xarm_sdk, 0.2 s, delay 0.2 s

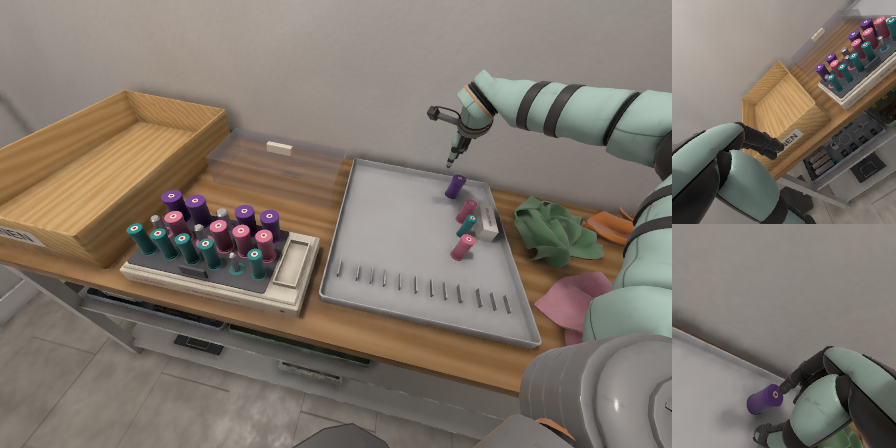R 537 -587 955, -1 0 -100, 46 -89 -1, 23, tips 13 14 104, 12 65 105, 6 36 62. L 438 431 1094, 0 0 -100, -87 50 0, 81, tips 13 10 103, 18 -89 104, 3 -90 105. Base. Head -27 37. Camera 175 -40 1300, 58 -36 -73, -44 -89 9
right.set_servo_cartesian([536.5, -586.8, 955.2, -179.6, 0.5, 27.2])
right.set_gripper_position(248)
right.move_thumb(12.7, 14.3, 104.5)
right.move_index(12.1, 64.6, 105.3)
right.move_middle(5.6, 36.3, 62.1)
left.set_servo_cartesian([438.5, 430.8, 1094.4, -179.9, 0.1, -119.8])
left.set_gripper_position(850)
left.move_thumb(12.7, 10.4, 103.3)
left.move_index(17.8, -89.0, 104.3)
left.move_middle(3.4, -89.5, 105.2)
base.move(0.0, 0.0, 0.0)
head.move(-27.0, 36.8)

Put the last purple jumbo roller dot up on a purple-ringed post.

right.set_servo_cartesian([541.9, -662.0, 925.8, -179.9, 0.2, 27.6])
right.set_gripper_position(253)
right.move_thumb(12.9, 14.5, 104.5)
right.move_middle(5.6, 36.3, 62.2)
left.set_servo_cartesian([438.5, 430.6, 1094.5, -179.9, 0.0, -119.8])
base.move(0.0, -0.2, 0.0)
